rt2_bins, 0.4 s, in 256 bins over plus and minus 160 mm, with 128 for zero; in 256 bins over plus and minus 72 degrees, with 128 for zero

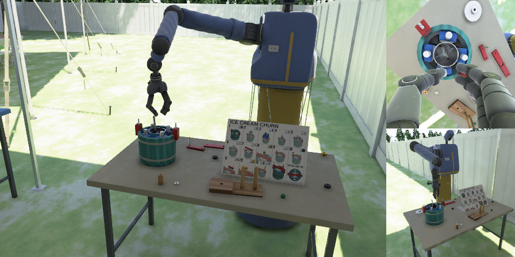R 835 -552 294, -13 3 -99, -79 60 12, 22, tips 0 -23 177, 15 21 178, -15 21 178. Base. Camera 2351 188 822, -88 -32 -35, -34 94 1

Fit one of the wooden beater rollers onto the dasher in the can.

0 150 199 124 128 126 134 218 128 128 128 128 128 128 128 128 128 128 128 128
